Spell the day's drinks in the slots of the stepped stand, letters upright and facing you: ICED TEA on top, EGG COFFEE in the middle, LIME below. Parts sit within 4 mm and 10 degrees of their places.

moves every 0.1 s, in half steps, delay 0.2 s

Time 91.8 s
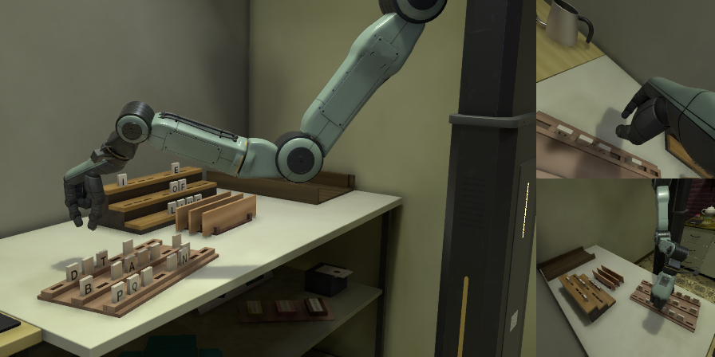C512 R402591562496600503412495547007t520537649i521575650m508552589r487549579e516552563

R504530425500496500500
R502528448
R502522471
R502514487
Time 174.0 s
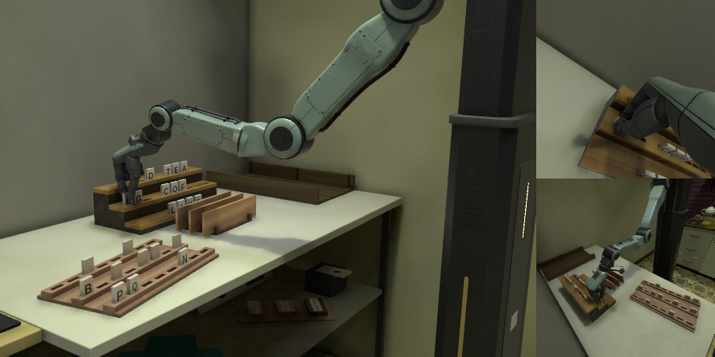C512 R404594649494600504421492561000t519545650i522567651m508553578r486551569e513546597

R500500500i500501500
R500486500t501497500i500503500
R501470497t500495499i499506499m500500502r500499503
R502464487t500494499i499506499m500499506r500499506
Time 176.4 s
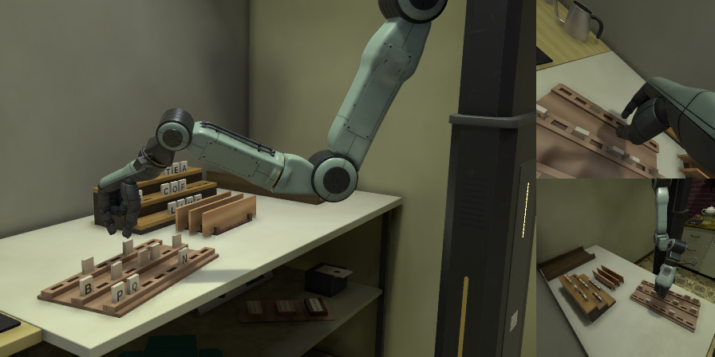C512 R422593558495600503410494542007t519537649i521575650m508552590r487548579e535563563

R505524469
R502514487
hold
R500500500498498501500
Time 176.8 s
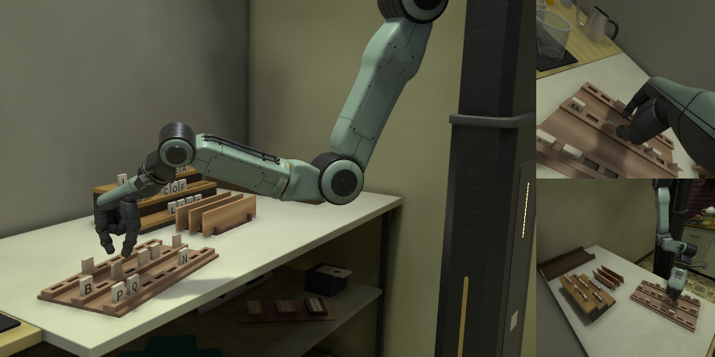C512 R424599545495600502409495540007t519537649i521575650m508552590r487548579e537563559

hold
hold
hold
hold
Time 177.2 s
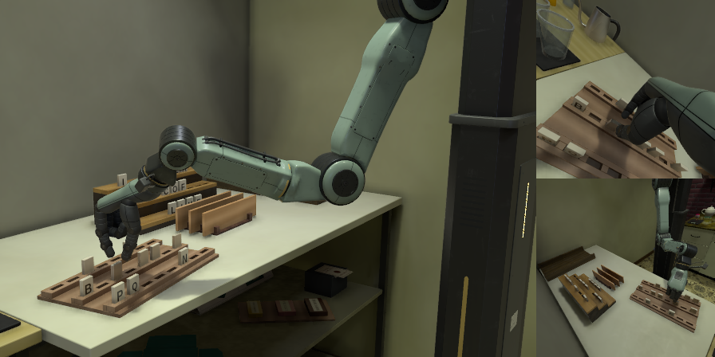C512 R424600544495600502408495539007t519537649i521575650m508552590r487548579e537563559

hold
R501498502
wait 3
R500512496502500499500
R497524490t500502500i500498500
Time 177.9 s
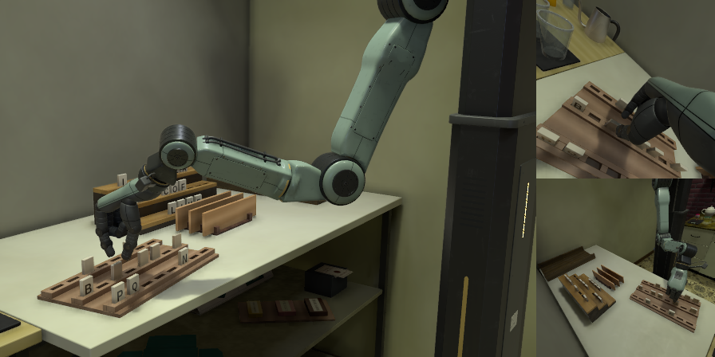C512 R424600544495600502408495539007t519537649i521575650m508552590r487548579e537563560

R497528490t500506500i500494500
R499524494
R501516497t500505500i501494500
R500510500t500505500i501494500
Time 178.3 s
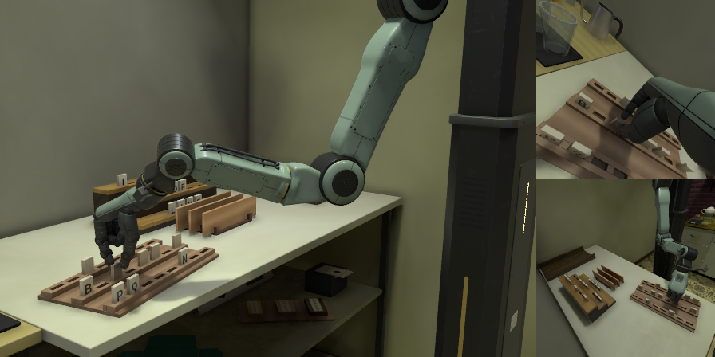C512 R424605543496600502408495539002t519540649i521571651m508552590r487548579e537563559

R500506500t500505500i501494500
Rt500502499i500497499m500500499
Rt501506498i501493497m500500497r500501498
R500498500t501506497m500499496r500500496
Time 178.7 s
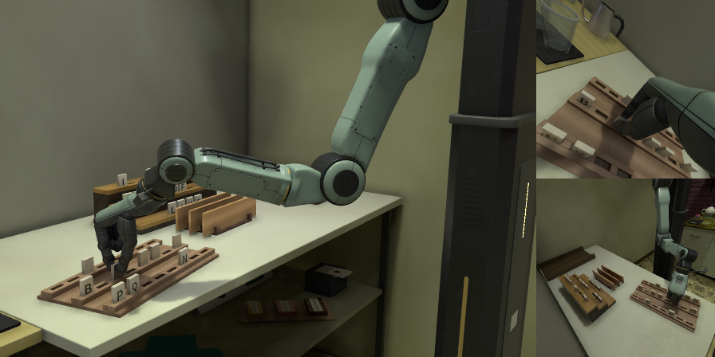C512 R424606543495600502408495539000t519544649i522568652m508552590r487548579e537563559

R500488500t501509498i501491498m500500496
R501474502t501508498m500500496r500500496
R501462509500496500500m500500496r500500497
R498456520500490500500i502491497m500500496r500500497
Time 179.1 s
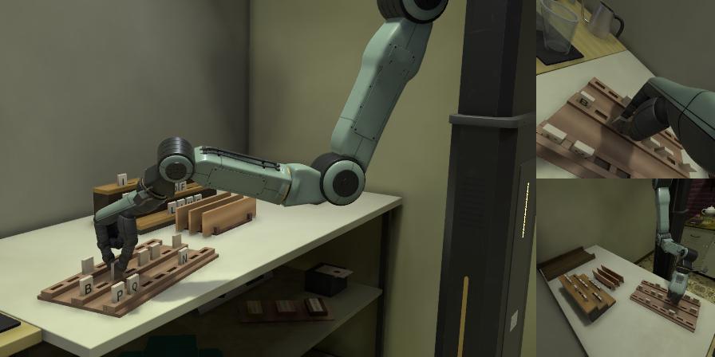C512 R424605543495600502408495539000t519544649i522567651m508552585r487548576e537563559

R497458539499482498500m500500496r500500497
R499466557499472498500
R498476564500466500500i501492497m500501497r500501498
R498484564500464500500
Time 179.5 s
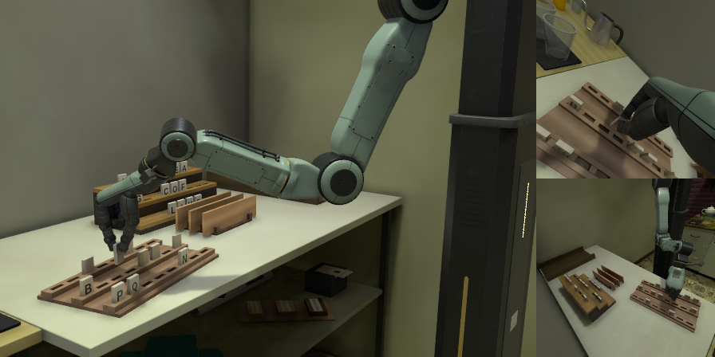C512 R423596549496600502404495529000t519544649i522566651m508552580r487549572e537563561

R498488564500464500500m500501498r499502499
R497490565498464501500
R497492565498464501500
R497494562500464500500
